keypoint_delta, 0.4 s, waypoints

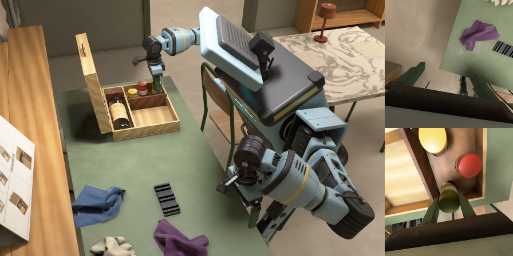R -131 1092 1695, 8 100 2, -30 1 95, 44. L 168 908 786, 0 100 0, -43 0 90, 110. Base. Camera 1192, 2 62 78, 100 -3 0

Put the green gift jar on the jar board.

R500507499497500509503500490 B500500500
